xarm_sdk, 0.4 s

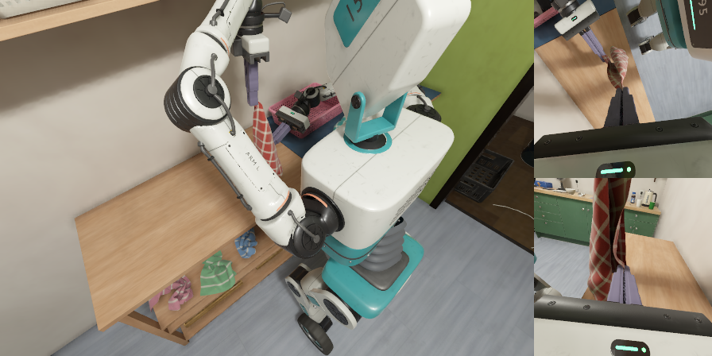R 422 11 182, -4 94 -34, 100 4 0, 2. L 379 79 423, 1 11 -99, -95 31 2, 2. Base. Camera -118 419 773, 54 -38 -75, -66 -75 -9
right.set_servo_cartesian([421.8, 11.3, 182.0, -179.7, -70.0, 91.9])
right.set_gripper_position(12)
left.set_servo_cartesian([379.4, 79.4, 422.9, 178.6, 6.0, -108.2])
left.set_gripper_position(15)
base.move(0.0, 0.0, 0.0)

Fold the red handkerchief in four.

right.set_servo_cartesian([412.0, -37.0, 201.3, -179.8, -57.8, 90.8])
right.set_gripper_position(3)
left.set_servo_cartesian([381.2, 98.5, 402.7, 179.1, 2.2, -104.4])
left.set_gripper_position(34)
